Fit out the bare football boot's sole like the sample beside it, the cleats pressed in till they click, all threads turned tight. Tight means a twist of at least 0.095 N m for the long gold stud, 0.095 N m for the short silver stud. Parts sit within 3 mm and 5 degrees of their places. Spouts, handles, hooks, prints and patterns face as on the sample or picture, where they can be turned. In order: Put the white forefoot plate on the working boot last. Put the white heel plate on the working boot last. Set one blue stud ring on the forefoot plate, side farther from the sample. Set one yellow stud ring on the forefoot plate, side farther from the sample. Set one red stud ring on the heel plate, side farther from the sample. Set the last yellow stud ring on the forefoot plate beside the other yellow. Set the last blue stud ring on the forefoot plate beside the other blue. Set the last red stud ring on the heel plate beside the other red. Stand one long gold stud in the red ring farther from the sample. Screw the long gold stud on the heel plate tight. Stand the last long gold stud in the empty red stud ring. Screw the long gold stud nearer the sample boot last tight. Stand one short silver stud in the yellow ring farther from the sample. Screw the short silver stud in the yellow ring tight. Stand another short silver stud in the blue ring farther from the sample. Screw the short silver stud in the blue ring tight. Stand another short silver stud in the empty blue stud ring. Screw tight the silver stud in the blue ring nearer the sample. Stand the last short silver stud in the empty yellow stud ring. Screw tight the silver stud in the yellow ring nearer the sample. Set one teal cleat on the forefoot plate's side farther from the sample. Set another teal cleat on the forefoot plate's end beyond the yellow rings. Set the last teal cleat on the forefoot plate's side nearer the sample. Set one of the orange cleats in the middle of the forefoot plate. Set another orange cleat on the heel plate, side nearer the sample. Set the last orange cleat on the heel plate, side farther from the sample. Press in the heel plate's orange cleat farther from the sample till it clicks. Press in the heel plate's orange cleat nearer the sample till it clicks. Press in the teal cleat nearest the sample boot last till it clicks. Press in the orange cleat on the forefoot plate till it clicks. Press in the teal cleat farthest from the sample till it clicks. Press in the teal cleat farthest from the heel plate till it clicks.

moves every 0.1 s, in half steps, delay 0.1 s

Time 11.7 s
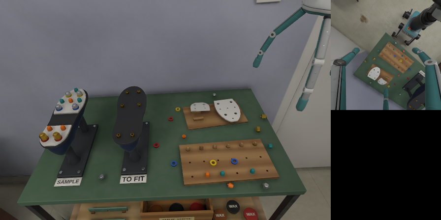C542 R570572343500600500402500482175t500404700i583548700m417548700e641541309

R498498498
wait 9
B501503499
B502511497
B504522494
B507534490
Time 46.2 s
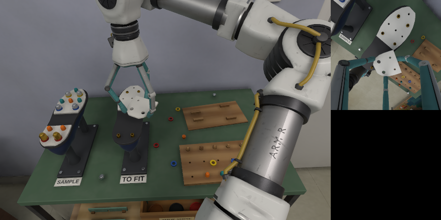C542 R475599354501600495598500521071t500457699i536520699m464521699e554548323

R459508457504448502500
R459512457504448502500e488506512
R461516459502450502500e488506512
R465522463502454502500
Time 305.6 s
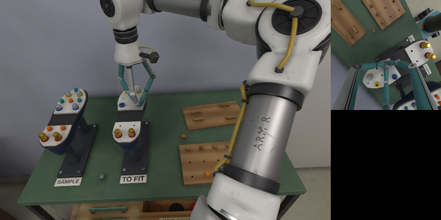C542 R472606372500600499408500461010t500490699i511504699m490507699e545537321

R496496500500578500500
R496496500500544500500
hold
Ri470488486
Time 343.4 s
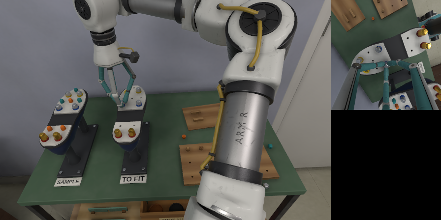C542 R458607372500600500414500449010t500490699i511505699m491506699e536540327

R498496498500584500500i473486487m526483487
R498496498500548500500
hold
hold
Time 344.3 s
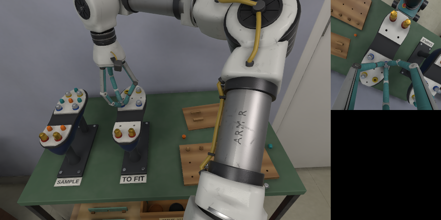C542 R458607372500600500400500502010t500489699i511506699m491506699e535536325

R498498498500492500500t500499500i501500500m499501500
R498498498500490500500t500498499i501501499m498501499
R498498498500484500500t500498500
R498498498500458500500t500497500i502502500m497501500
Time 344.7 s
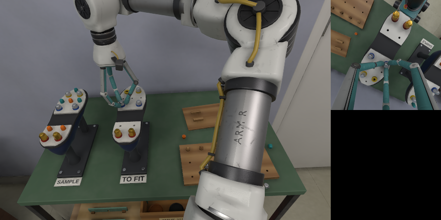C542 R458607372500600500400500498015t500487699i513507699m489507699e535536325

R498498498500426500500i502501500m497501500
R498498498500392500500t500497500e505530520
R498498498502370500500i501501500m498501500
R498498498502358500500t500498501
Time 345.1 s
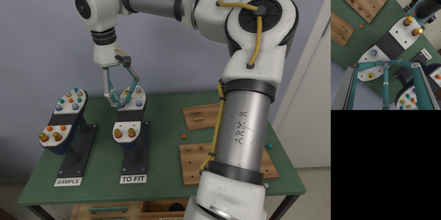C542 R458606372500600499406499466022t500483699i515508699m485509699e536539327

R498498496502354500500m499500501e507534520
R498498498500352500500
R498498498500352500500
R498498498500350500500
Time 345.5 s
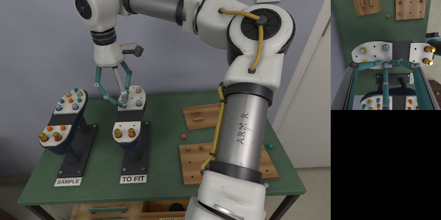C542 R458606372500600500458500409025t500481700i516509699m484509700e537544330

R498498498502350500500e505534518
R498498498502350500500
R498498498502350500500
R498498498500350500500e499528516
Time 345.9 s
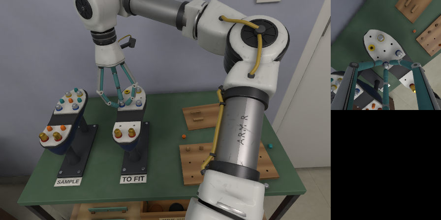C542 R458606372500600500538500407024t500481700i516509699m484509700e537549333

R498498498500350500500
R498498498500350500500
R498496496502350500500
R498498498502350500500
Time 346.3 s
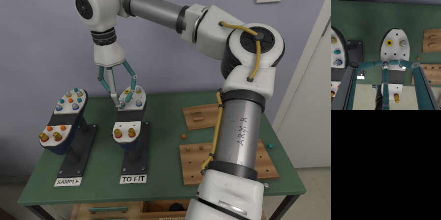C542 R458606372500600500594500465024t500481700i516509699m484509700e537553335

R498498498502352500500e500526512
R498498498500352500500e502512504
R498498498500350500500e500500500
R498498498500350500500
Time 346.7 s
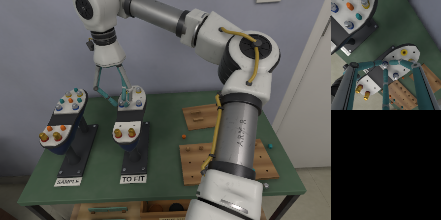C542 R458607372500600500590500544024t500481700i516509699m484509700e537557337

R498498498500350500500e498506504
R498498498500350500500e502502500
R498498498500352500500
R498496498502360500500e500508504
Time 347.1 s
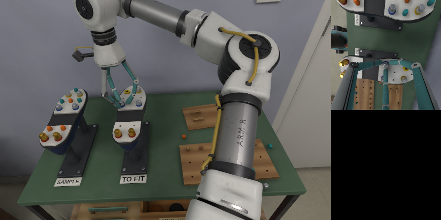C542 R458607372500600499529501596024t500481700i516509699m484509700e537557337

R498496498502374500500
R498498498500412500500
R498498496500450500500
hold
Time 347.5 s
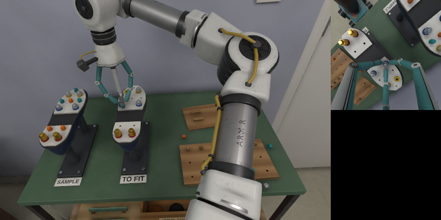C542 R458606372500600500460500592024t500481700i516509699m484509700e537558337

hold
R498498498
hold
R498498498500502500500t500506500i497498501m505497500
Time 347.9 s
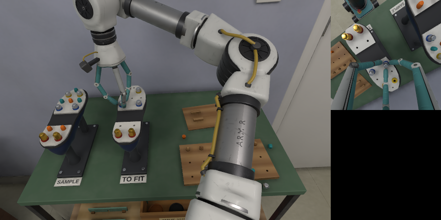C542 R458606372499600500452500588024t500481700i516509699m484509700e537558338

R496498498500506500500
R496498498500508500500t500506500i496498500m505497500
R496498498500510500500t500501500i495497500m505497500
R496498498500526500500i495497500m505497500
